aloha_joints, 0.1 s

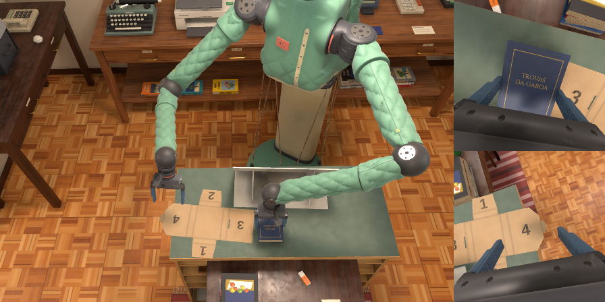R joints 43 31 -43 94 -136 82 14, 895 -165 989, 38 18 -91, 44 -90 1, 110. L joints 89 44 -120 106 -110 61 101, 734 237 905, 12 7 -99, 52 -86 0, 105. Torso joints 849. Base. Camera 1408 503 2451, -48 -33 -82, -53 85 -3
[1.548, 0.765, -2.100, 1.843, -1.922, 1.071, 1.758, 0.95, 0.751, 0.535, -0.755, 1.633, -2.377, 1.427, 0.239, 1.00, 0.849, 0.000, 0.000, 0.000]

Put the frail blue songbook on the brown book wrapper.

[1.540, 0.686, -2.084, 1.784, -1.889, 1.070, 1.754, 0.93, 0.750, 0.535, -0.756, 1.632, -2.378, 1.425, 0.239, 1.00, 0.851, 0.000, 0.000, 0.001]
